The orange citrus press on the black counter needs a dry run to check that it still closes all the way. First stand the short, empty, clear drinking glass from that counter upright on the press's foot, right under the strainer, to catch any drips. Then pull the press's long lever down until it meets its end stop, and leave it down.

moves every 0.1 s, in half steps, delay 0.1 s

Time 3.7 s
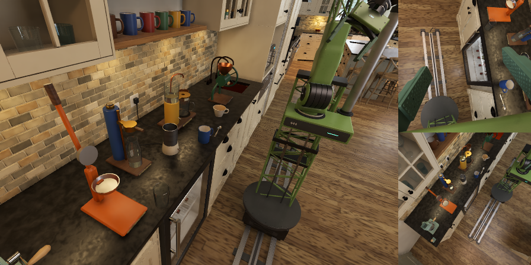C534 R626532437446576463417458537104e686442565

hold
B502500495
B507500482
B513500466
B519501452
B524501441
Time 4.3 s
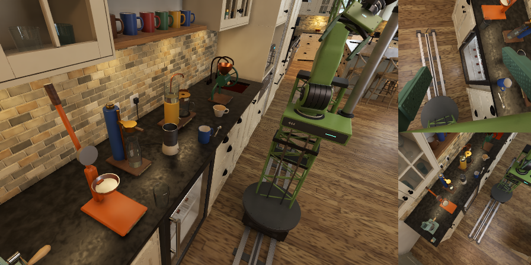C534 R619532438444576466419458541104e687442562

B526502434
B526504434
B524505438
B520505447
B515504460
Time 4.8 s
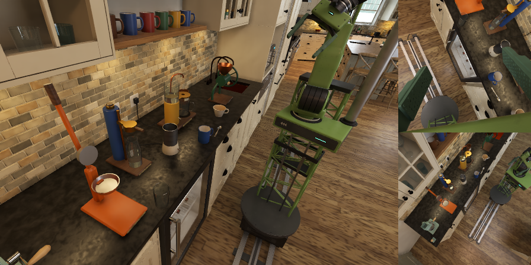C534 R589532444437576482432458561104e686442548

B508503476
hold
hold
hold
hold
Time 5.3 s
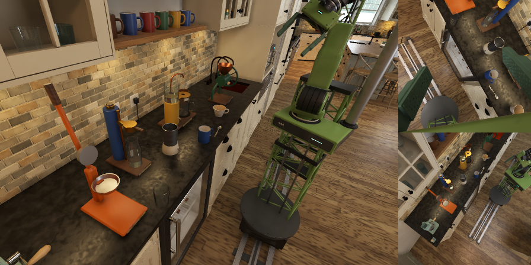C534 R583532447436576486436458565104e686442543

hold
hold
R494506495494506497500
R489514489489512495500
R482524480485518490500
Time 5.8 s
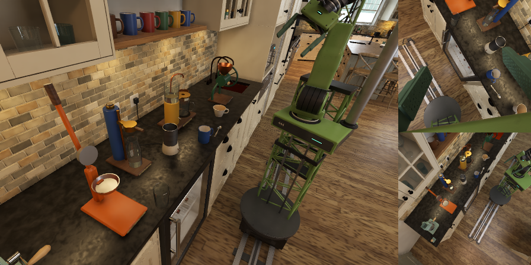C534 R582533446437576485438461568104e686442543

R478530477479522488500
R477532475477524489500
R479532475477526489500
R479532475475526487500
R479534475477526485500
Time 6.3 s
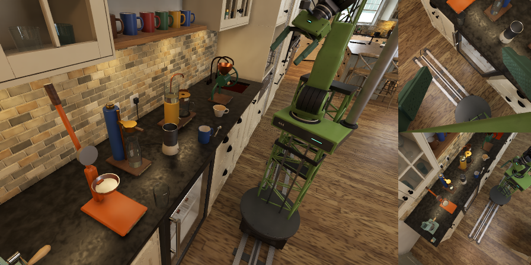C534 R577540440441579484450480584104e680439531

R479534475477526485500
R477534475477526487500
R479534475479526488500
R479534475479526488500
R479534475477528485500
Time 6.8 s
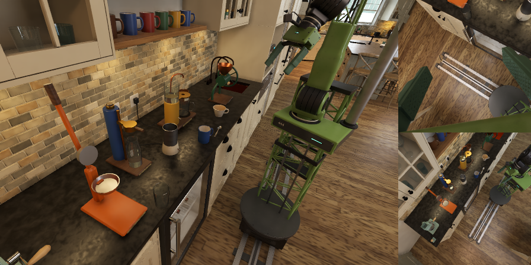C534 R570551433448583480475508597104e671437519

R478534477477528485500
R478534477479526488500
R478536477479526486500
R478538477479528486500
R476536477481528486500
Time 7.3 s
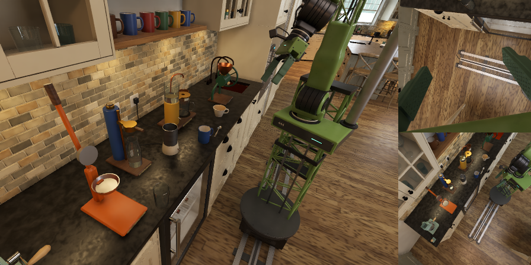C534 R564560426454585476504529596104e660437508

R479536475481526486500
R478536477479528486500
R476536477479528488500
R476536477481528488500
R476538477481528486500
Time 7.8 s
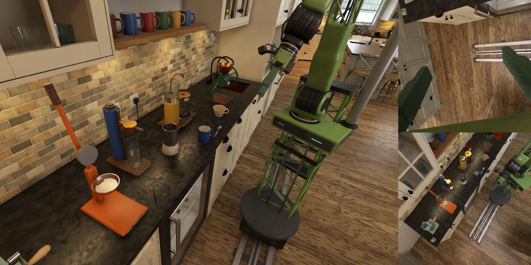C534 R558571420458586471533544583104e648438497

R476538479481530486500
R476538479483530486500
R476538477483528488500
R474540479481528488500
R474540481481530488500
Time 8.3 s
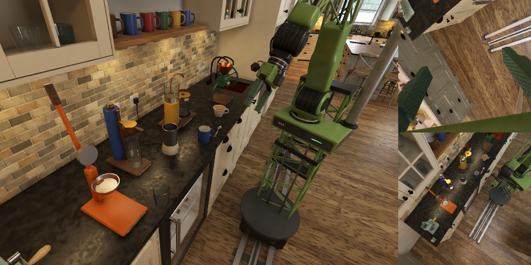C534 R551581414461586468560550562104e636441486

R474540481483532488500
R474540481483532488500
R472542481485530490500
R472540483487528490500
R483524490491518493500
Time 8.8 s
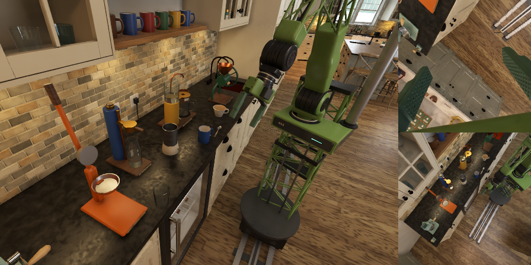C534 R543593408460585466580550532104e622445475

R496506498
hold
hold
R498502498500500500500
R500500500
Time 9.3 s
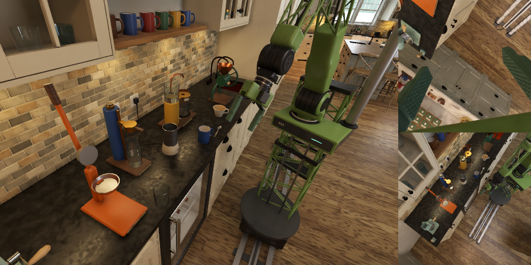C534 R542595408460585466583549527104e618447473

R494510497496508498500
R481528490491520495500
R470542483487530492500
R468546482487534490500
R470546484487534492500
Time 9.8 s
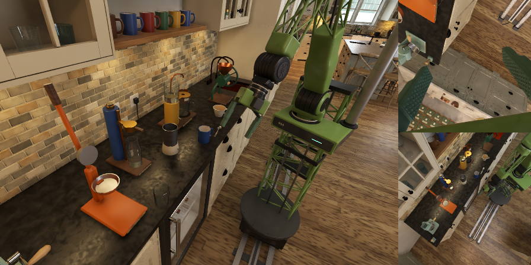C534 R537602405458585467588547508104e612450468

R469548486487534494500
R467548486487534494500
R467548488489534495500
R467550490489534495500
R467550490489534495500
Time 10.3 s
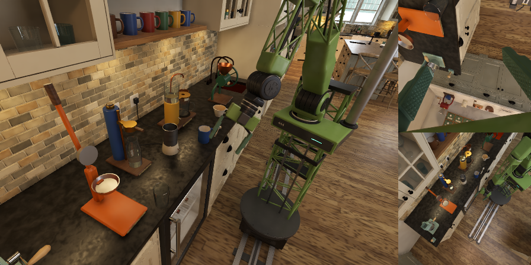C534 R529615401453584471588540473104e599458455

R467550490488536497500
R467552492490536499500
R467554492490534499500
R466554494490536499500
R468554494490536501500
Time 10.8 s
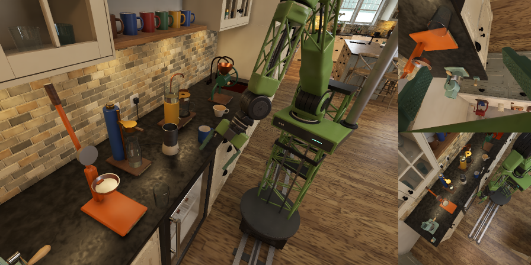C534 R520628399448582478576534444104e587469443

R470554495490534501500
R468556496490534501500
R468556496490536503500
R470556495489536505500
R470556497489534505500
